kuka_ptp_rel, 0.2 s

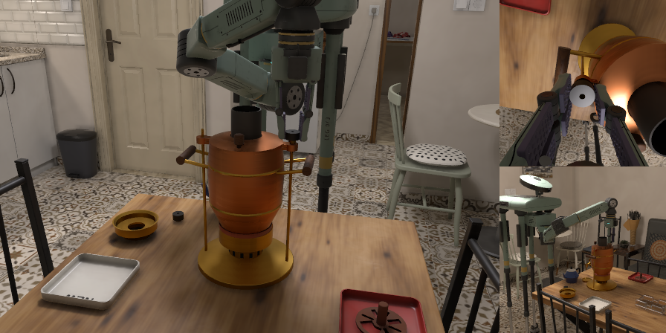R joints 33 112 -70 82 -70 111 -136, 731 108 297, 0 0 -100, 23 -97 0, 26. Torso joints 599. Base. Camera 1523 216 522, -91 -22 -35, -23 97 1

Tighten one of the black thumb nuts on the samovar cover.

PTP_REL {A1 0.83, A2 2.87, A3 -3.17, A4 0.01, A5 3.05, A6 -2.78, A7 24.35}
GRIP(18.0)
